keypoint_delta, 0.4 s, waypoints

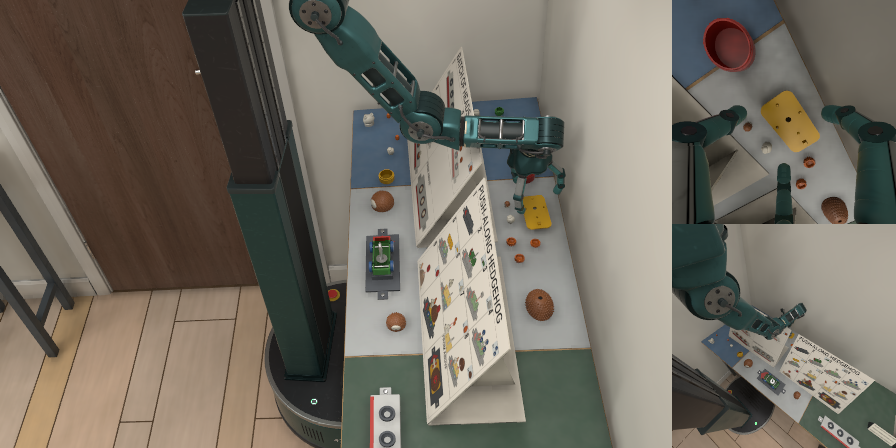R 299 1352 1292, 10 100 -1, 45 -5 -89, 98, tips 0 -57 153, 50 29 153, -49 28 153. Base. Camera 1417, -9 73 67, 99 12 0

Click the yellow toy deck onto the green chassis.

R505538480471495505482507501t500500500i500500500m500500500
